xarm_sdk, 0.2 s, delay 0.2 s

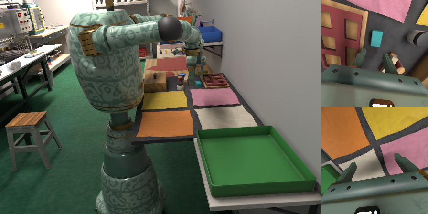R 411 19 170, 0 0 -100, 0 100 0, 110. L 413 397 62, 0 0 -100, -98 -20 0, 49. Base. Camera 503 -1197 583, -19 89 -42, 98 18 -7
right.set_servo_cartesian([410.8, 19.1, 169.8, -180.0, -0.1, -180.0])
right.set_gripper_position(850)
left.set_servo_cartesian([412.7, 397.3, 62.2, 179.8, 0.1, -78.3])
left.set_gripper_position(379)
base.move(0.0, 0.0, 0.0)

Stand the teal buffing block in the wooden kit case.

right.set_servo_cartesian([410.8, 19.2, 169.9, -180.0, 0.0, -180.0])
left.set_servo_cartesian([422.1, 365.2, 59.3, 179.8, 0.2, -74.7])
